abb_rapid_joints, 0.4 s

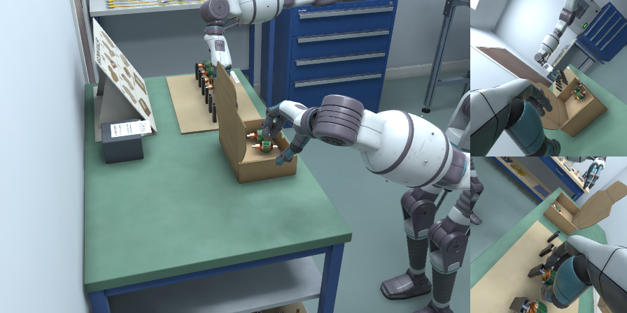R joints 69 50 -58 69 95 -75 -81, 763 -403 949, 14 -16 -98, 4 99 -16, 30, tips 22 39 152, 33 89 154, 8 90 154. L joints 46 25 -10 86 83 -83 -75, 757 184 1050, 34 -35 -87, 1 93 -37, 62, tips 21 -17 153, 34 -99 154, 9 -99 154. Torso joints 553. Base. Camera 1107 1102 1656, -22 -81 -55, -96 26 0
T_ROB_R: MoveAbsJ [69.2,49.5,-58.5,68.9,94.8,-75.0,-80.7], vmax, fine, tool0;
T_ROB_R: g_MoveTo 30.1;
T_ROB_R: Set_thumb [21.8,39.1,151.8];
T_ROB_R: Set_index [33.5,89.4,154.2];
T_ROB_R: Set_middle [8.5,90.0,154.2];
T_ROB_L: MoveAbsJ [45.8,25.2,-9.5,86.3,82.9,-83.2,-74.8], vmax, fine, tool0;
T_ROB_L: g_MoveTo 62.1;
T_ROB_L: Set_thumb [20.8,-16.5,153.0];
T_ROB_L: Set_index [33.7,-99.1,154.5];
T_ROB_L: Set_middle [9.2,-99.0,154.4];
Set_torso [552.9];
Set_base [0.0,0.0,0.0];

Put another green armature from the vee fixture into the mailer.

T_ROB_R: MoveAbsJ [69.9,49.9,-58.1,69.6,94.8,-75.9,-79.9], vmax, fine, tool0;
T_ROB_R: g_MoveTo 14.4;
T_ROB_R: Set_thumb [23.9,57.4,146.7];
T_ROB_R: Set_index [32.7,79.1,152.2];
T_ROB_R: Set_middle [8.4,78.8,151.2];
T_ROB_L: MoveAbsJ [45.7,25.3,-9.5,86.4,83.0,-83.1,-74.8], vmax, fine, tool0;
T_ROB_L: g_MoveTo 62.3;
T_ROB_L: Set_thumb [20.9,-17.0,153.0];
T_ROB_L: Set_index [33.7,-98.5,154.6];
T_ROB_L: Set_middle [9.1,-98.9,154.3];
Set_base [-0.1,0.0,0.0];
